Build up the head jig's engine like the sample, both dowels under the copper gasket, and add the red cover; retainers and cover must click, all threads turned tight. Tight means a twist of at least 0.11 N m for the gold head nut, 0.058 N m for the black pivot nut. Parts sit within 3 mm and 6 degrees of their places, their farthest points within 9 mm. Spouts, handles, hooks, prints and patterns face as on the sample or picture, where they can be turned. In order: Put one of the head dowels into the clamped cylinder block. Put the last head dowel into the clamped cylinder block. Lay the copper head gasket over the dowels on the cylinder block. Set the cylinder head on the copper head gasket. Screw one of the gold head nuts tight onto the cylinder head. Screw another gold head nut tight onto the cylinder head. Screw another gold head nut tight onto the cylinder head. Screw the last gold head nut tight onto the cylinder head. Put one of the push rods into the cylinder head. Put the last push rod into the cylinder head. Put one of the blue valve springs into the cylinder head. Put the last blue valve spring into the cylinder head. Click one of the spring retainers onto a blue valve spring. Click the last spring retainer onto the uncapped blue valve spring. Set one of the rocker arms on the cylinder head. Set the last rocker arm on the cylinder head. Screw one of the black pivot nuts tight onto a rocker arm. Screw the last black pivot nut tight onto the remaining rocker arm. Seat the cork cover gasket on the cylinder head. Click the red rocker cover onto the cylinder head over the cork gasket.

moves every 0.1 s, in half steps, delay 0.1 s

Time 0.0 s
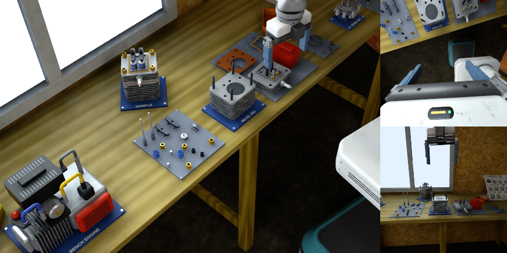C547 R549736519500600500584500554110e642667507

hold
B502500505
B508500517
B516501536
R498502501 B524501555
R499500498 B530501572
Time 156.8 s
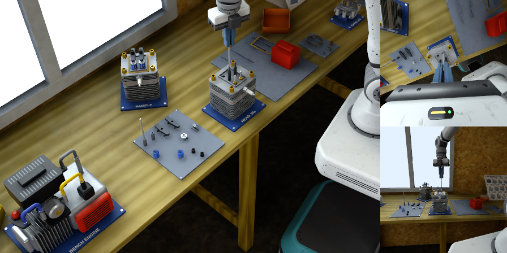C547 R514755557500600500592500540004e600670531

R500520500
R500532500
R500544500
R500552500
R500554500
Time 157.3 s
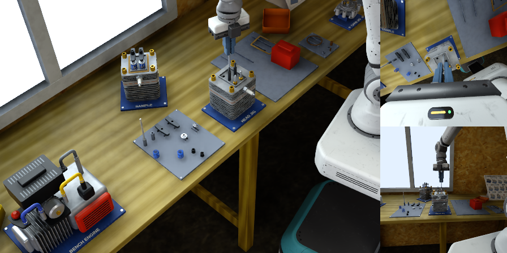C547 R514765557501600500592500540004e597671532

R500552500
R500546500
R500534500
R500522500
R500514500
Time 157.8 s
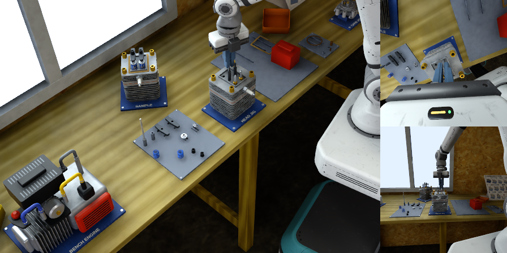C547 R514776557501600500592500540004e593673533

R500512500
hold
hold
hold
R500502500500500500510
R500502500500500500508
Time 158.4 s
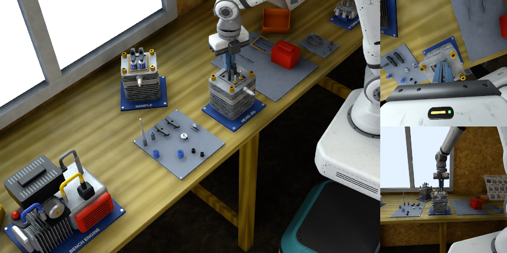C547 R514777557500600500592500540004e593673533

hold
R500500500
hold
hold
hold
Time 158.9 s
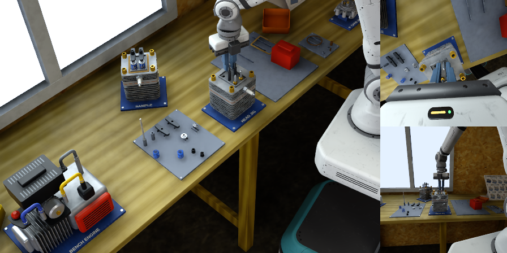C547 R514777557500600500592500540012e593673533

hold
hold
hold
R500488500
R498470499500500500503
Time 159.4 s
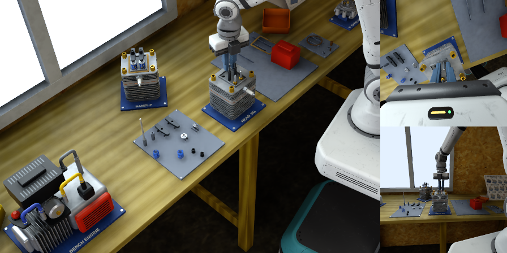C547 R514777557500600500592500540012e593673533

R493446496
R483434489
R453452469500498500500
R425484451
R409506442
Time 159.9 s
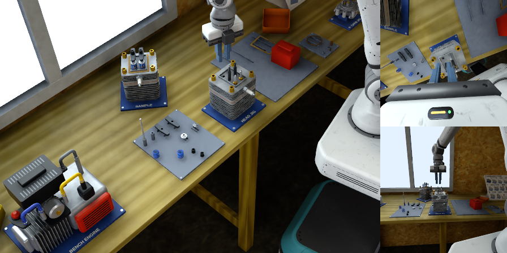C547 R505765551500600500591500540015e590673532

R407512441
R409514442
R409516442
R408516444
R408516444
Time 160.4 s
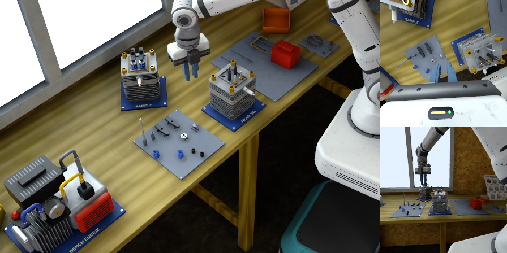C547 R480769535501600500592499540015e569684528

R409516442499498502500
R409516442
R411516442
R412518445
R421526449
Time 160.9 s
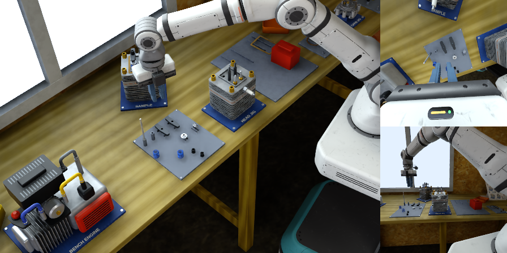C547 R456774520501600500591499541015e548702522

R435532460
R461532476
R484528491
R498514499
R500504500
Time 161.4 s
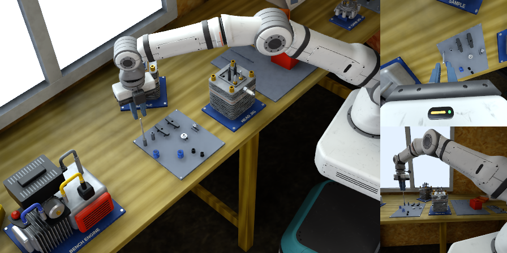C547 R446781514500600500591500541015e539714519

hold
hold
R502508501
R502516501
R500522500
R500522500
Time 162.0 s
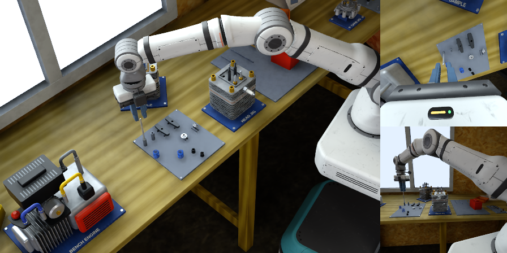C547 R446783514500600500591500541015e539714519

R500520500
R500516500
R500510500
hold
hold
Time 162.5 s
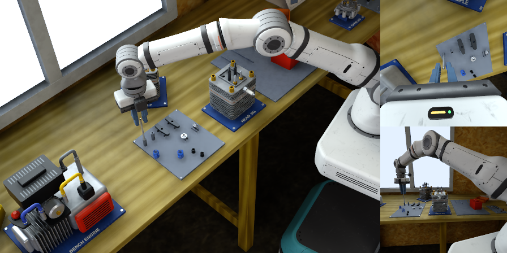C547 R446788514500600500591500541015e539715519

R502500501500500500485
hold
hold
hold
hold
hold
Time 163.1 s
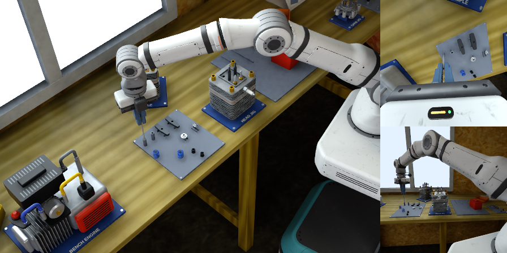C547 R447788514500600500591500541004e539715519

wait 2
R500486500
R500470500
R502454501
R507444504
R532440518
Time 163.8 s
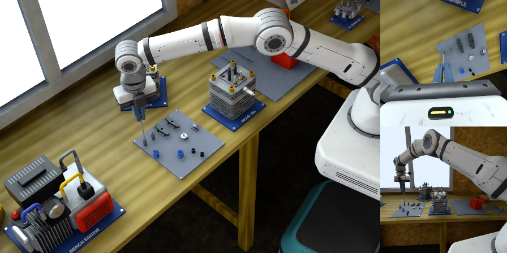C547 R447781514500600500591500541004e540713519

R559440534
R578442546
R585448552
R586452555
R588452553
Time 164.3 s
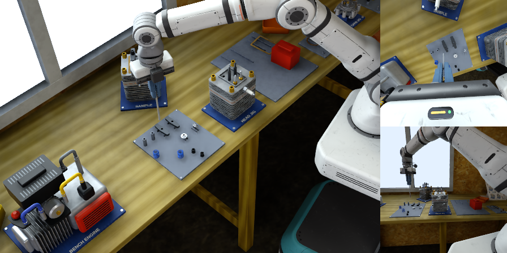C547 R464766525500600500591500541004e559691525

R588454553
R588454553
R588452553501502498500
R588452553
R588458553
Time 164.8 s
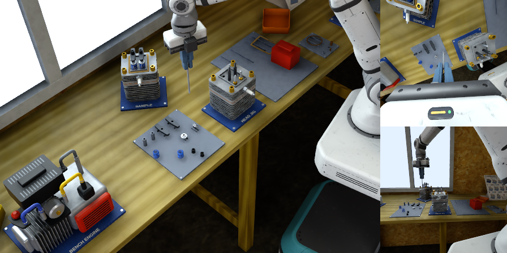C547 R488753539500600500591500540004e582677529

R588468555
R581492551
R569518541
R541530525
R516530511
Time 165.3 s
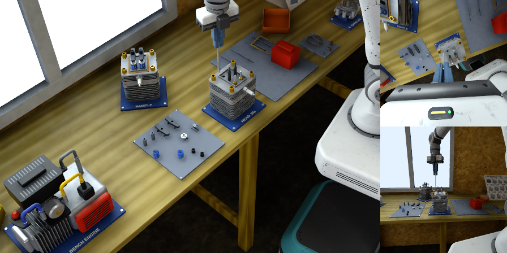C547 R509751552500600500592500540004e598671531

R501518502
R500506500
hold
hold
R500506500
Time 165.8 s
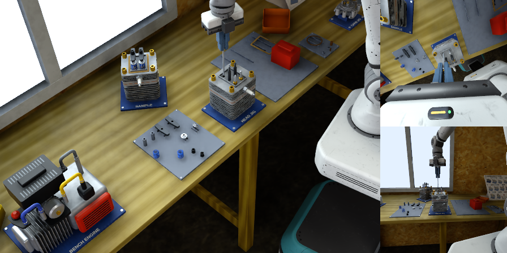C547 R510754553500600500592500540004e597671531

R501512498
R501518498
R500520500
R500532500
R500544500
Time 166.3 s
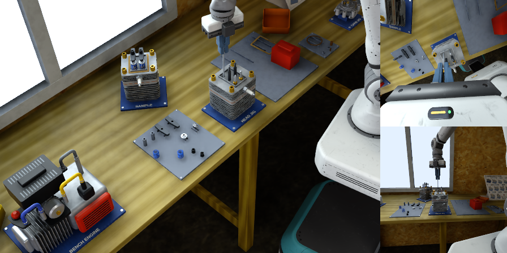C547 R510758553500600500592500540004e596672531

R498552499
R500554500
R500550500
R500544500
R500534500
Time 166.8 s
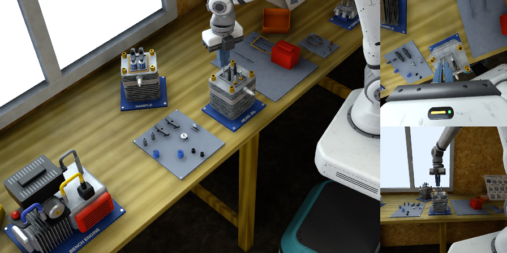C547 R510772553500600500592500540004e591673532

R500522500
R500514500
R502512501
R500508500
hold
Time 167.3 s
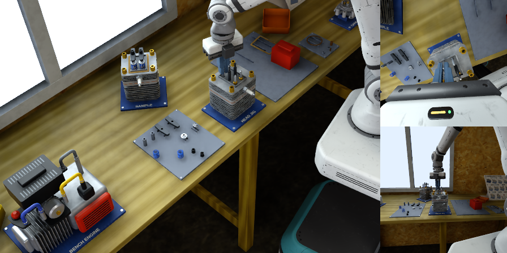C547 R510777553500600500592500540004e590674533

R500502500
hold
R500502500500500500510
R500502500500500500508
hold
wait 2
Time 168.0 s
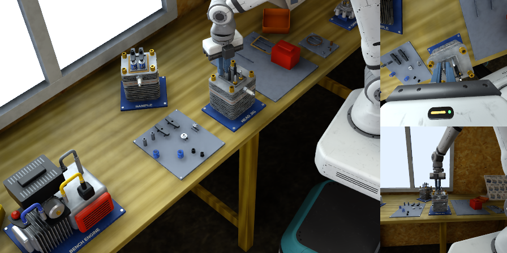C547 R510778553500600500592500540012e589674533

hold
hold
R500486500
R499468498500500500516
R495446490
